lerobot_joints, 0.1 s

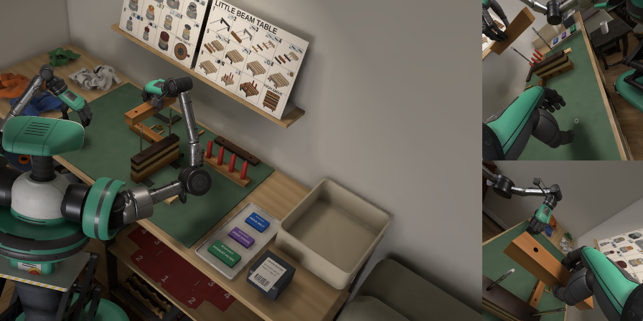R joints 103 52 -33 94 100 -95 -20, 530 -218 1133, 25 9 -97, 44 88 19, 33, tips 15 23 124, 21 71 125, 4 71 125, -13 72 121, -28 69 110. L joints 83 25 -30 92 91 -109 -37, 523 90 969, 0 0 -100, 9 100 0, 52, tips 15 -13 124, 21 -80 126, 4 -80 125, -12 -81 122, -28 -83 110. Torso joints 126. Base. Camera -882 -639 2232, 74 3 -67, 17 -98 14
{"right_j1.pos": 102.8, "right_j2.pos": 52.2, "right_j3.pos": -33.2, "right_j4.pos": 94.5, "right_j5.pos": 100.0, "right_j6.pos": -95.0, "right_j7.pos": -19.9, "right_grip.pos": 35, "right_thumb_x.pos": 15.1, "right_thumb_y.pos": 22.8, "right_thumb_z.pos": 124.2, "right_index_x.pos": 21.1, "right_index_y.pos": 70.7, "right_index_z.pos": 125.0, "right_middle_x.pos": 4.4, "right_middle_y.pos": 71.4, "right_middle_z.pos": 124.8, "right_ring_x.pos": -12.5, "right_ring_y.pos": 72.2, "right_ring_z.pos": 121.4, "right_little_x.pos": -27.9, "right_little_y.pos": 69.2, "right_little_z.pos": 109.7, "left_j1.pos": 82.6, "left_j2.pos": 25.4, "left_j3.pos": -29.8, "left_j4.pos": 91.8, "left_j5.pos": 90.8, "left_j6.pos": -108.6, "left_j7.pos": -36.7, "left_grip.pos": 54, "left_thumb_x.pos": 14.9, "left_thumb_y.pos": -13.1, "left_thumb_z.pos": 124.4, "left_index_x.pos": 21.1, "left_index_y.pos": -80.0, "left_index_z.pos": 125.5, "left_middle_x.pos": 4.1, "left_middle_y.pos": -80.1, "left_middle_z.pos": 125.0, "left_ring_x.pos": -12.3, "left_ring_y.pos": -80.5, "left_ring_z.pos": 121.6, "left_little_x.pos": -27.6, "left_little_y.pos": -83.3, "left_little_z.pos": 109.6, "t1.pos": 126.0, "forward.pos": 0.0, "left.pos": 0.0, "turn_left.pos": 0.0}

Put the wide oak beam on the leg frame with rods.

{"right_j1.pos": 102.1, "right_j2.pos": 53.9, "right_j3.pos": -32.0, "right_j4.pos": 95.1, "right_j5.pos": 101.3, "right_j6.pos": -95.6, "right_j7.pos": -20.4, "right_grip.pos": 19, "right_thumb_x.pos": 15.3, "right_thumb_y.pos": 50.8, "right_thumb_z.pos": 115.2, "right_index_x.pos": 20.6, "right_index_y.pos": 55.8, "right_index_z.pos": 121.0, "right_middle_x.pos": 4.7, "right_middle_y.pos": 64.4, "right_middle_z.pos": 122.8, "right_ring_x.pos": -12.6, "right_ring_y.pos": 68.7, "right_ring_z.pos": 121.2, "right_little_x.pos": -28.0, "right_little_y.pos": 69.0, "right_little_z.pos": 109.7, "left_j1.pos": 82.6, "left_j2.pos": 25.4, "left_j3.pos": -29.8, "left_j4.pos": 91.9, "left_j5.pos": 90.8, "left_j6.pos": -108.6, "left_j7.pos": -36.6, "left_grip.pos": 54, "left_thumb_x.pos": 14.6, "left_thumb_y.pos": -12.5, "left_thumb_z.pos": 124.4, "left_index_x.pos": 21.2, "left_index_y.pos": -79.8, "left_index_z.pos": 125.5, "left_middle_x.pos": 4.1, "left_middle_y.pos": -80.1, "left_middle_z.pos": 124.9, "left_ring_x.pos": -12.3, "left_ring_y.pos": -80.7, "left_ring_z.pos": 121.6, "left_little_x.pos": -27.5, "left_little_y.pos": -83.3, "left_little_z.pos": 109.6, "t1.pos": 126.1, "forward.pos": -0.1, "left.pos": 0.1, "turn_left.pos": 0.0}
